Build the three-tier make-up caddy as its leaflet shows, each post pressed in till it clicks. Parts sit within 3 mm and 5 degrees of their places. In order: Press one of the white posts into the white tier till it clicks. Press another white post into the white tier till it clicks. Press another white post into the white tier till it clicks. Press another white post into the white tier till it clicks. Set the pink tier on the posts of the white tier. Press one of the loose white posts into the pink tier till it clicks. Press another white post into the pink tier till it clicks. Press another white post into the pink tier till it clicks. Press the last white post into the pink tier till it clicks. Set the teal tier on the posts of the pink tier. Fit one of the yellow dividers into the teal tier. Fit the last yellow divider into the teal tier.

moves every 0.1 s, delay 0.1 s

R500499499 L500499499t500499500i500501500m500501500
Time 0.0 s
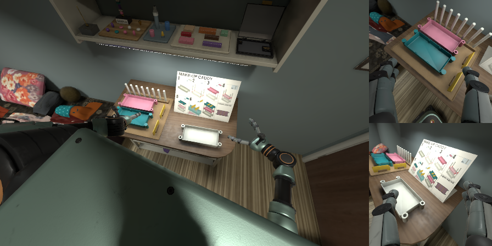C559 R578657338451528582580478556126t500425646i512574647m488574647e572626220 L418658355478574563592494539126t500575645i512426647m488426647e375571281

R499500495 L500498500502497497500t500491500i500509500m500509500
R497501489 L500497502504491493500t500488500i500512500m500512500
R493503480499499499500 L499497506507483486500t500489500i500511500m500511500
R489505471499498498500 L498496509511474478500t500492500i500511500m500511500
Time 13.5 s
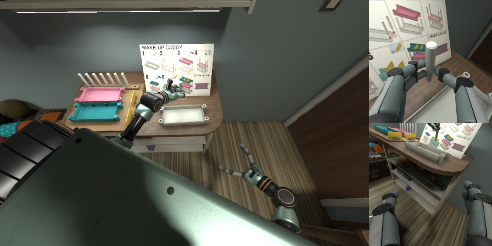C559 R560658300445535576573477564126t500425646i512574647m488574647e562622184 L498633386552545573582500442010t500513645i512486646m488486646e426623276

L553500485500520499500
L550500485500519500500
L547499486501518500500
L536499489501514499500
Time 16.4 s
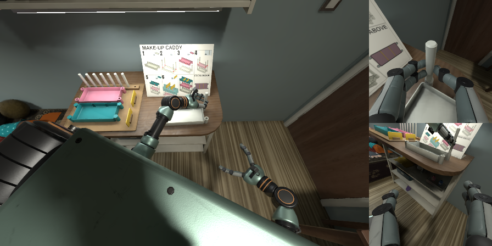C559 R560658301445535576573477564126t500425646i512574647m488574647e562622184 L530644378575546547553500415010t500513645i512486646m488486646e452626279

hold
L499503499t500494498i500505498m500505498
L499498499t500500501i500501500m500500501
L500497500t500502500i500499500m500498500
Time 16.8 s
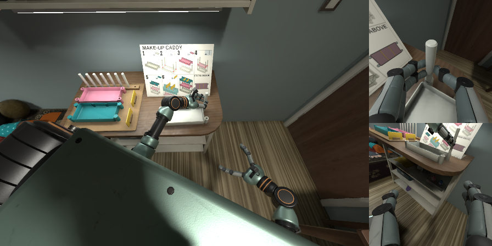C559 R560658301445535576573477564126t500425646i512574647m488574647e562622185 L529644378575546547553500415010t500513645i512486646m488486646e452626279

Lt500503500i500497500m500497500
Lt500503499i500496499m500496499
Lt500509500i500492500m500492500
Lt500509500
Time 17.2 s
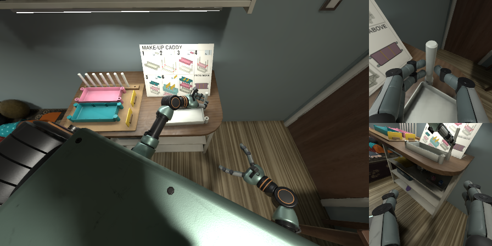C559 R560658300445535576573477564126t500425646i512574647m488574647e562621184 L529644378575547547553499415016t500516645i512483646m488483646e452626279

L499499499
hold
L498498499m500499500
L494494496
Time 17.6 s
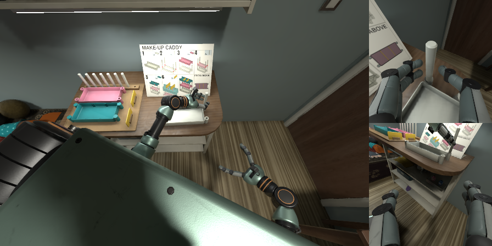C559 R560658300445535576573477564126t500425646i512574647m488574647e562621184 L529644378575547547553499415031t500525645i512477647m488477647e452626279

L488490492
L480485490500499500500
L473484491500497500500t500499500i500501500m500501500
L463489501500492500500t500496499i500503499m500503499
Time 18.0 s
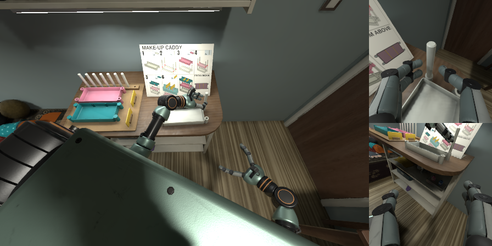C559 R559658300445535576573477564126t500425646i512574647m488574647e562621184 L525640375575547547554500416032t500525645i512476647m488476647e447626277

L456496512500486500500t500499500i500501500m500501500
L453501519500482500500t500496499i500503499m500503499
L453503521500481500500t500500501i500500501m500500501
L453504521500481500500
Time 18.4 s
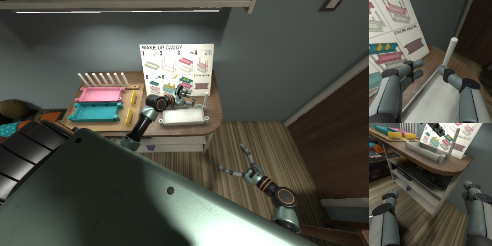C559 R560658300445535576573477564126t500425646i512574647m488574647e563621184 L507638379565547559568499426027t500523645i512478646m488478646e432624276

L453503521501481500500i500499500m500499500
L452504520501481501500t500501500
L452503519501481501500
L451503518500480500500
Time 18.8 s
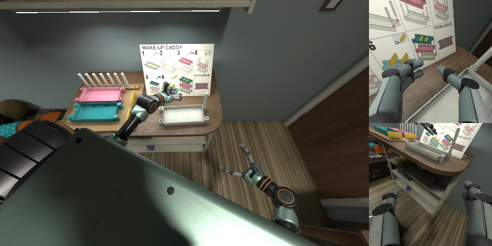C559 R560658300445535576573477564126t500425646i512574647m488574647e562622184 L487640389547547575585500447028t500523646i512478646m488478646e419620277

L451502518500480500500
L449502518500480500500
L450501516501481500500
L450501515501481500500
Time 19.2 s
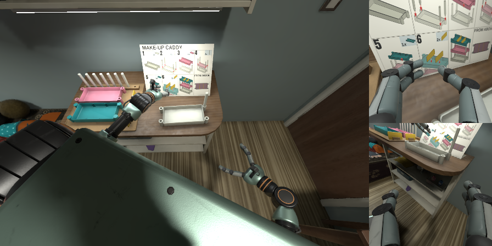C559 R560658300445535576573477564126t500425646i512574647m488574647e562622184 L465641397524548585596500473028t500523646i512478646m488478646e410615279

L449500515501480500500
L450499514501480501500
L448499514501480501500
L448499513500481500500
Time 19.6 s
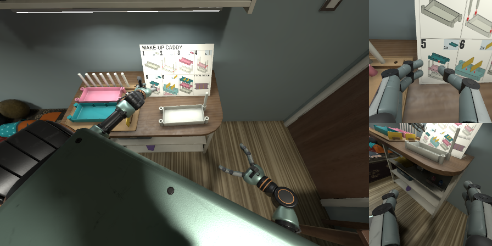C559 R560658300445535576573477564126t500425646i512574647m488574647e563622184 L444641403500547588600500500029t500523646i512478646m488478646e404610283

L450499512500481500500
L450499511501481501500
L455499510501483501500
L465498508501487500500
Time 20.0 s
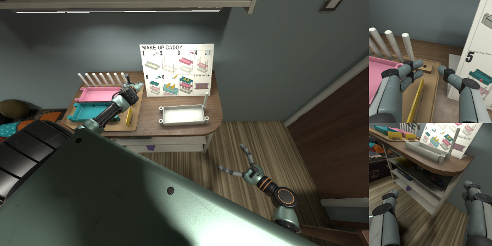C559 R560658300445535576573477564126t500425646i512574647m488574647e563622184 L421642409476546586596500526029t500523646i512478646m488478646e401606287

L478498504501491500500
L489498501
hold
hold
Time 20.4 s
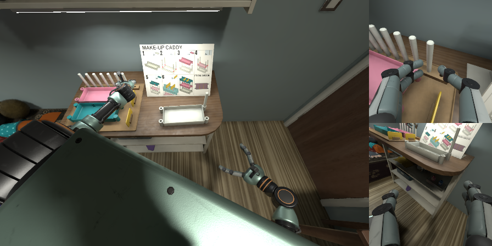C559 R560658300445535576573477564126t500425646i512574647m488574647e563622184 L410641411465545582592500540029t500523646i512478646m488478646e401605290

hold
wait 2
L502498499
hold
hold
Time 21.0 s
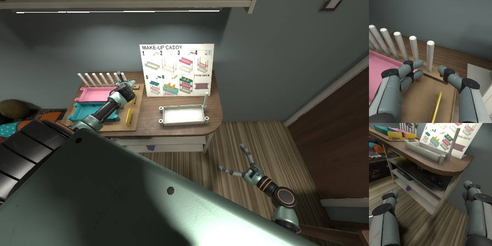C559 R560658300445535576573477564126t500425646i512574647m488574647e563622184 L410641411465545582592500540029t500523646i512478646m488478646e401605290

hold
L497502504500499500500
L494506510
L492509515
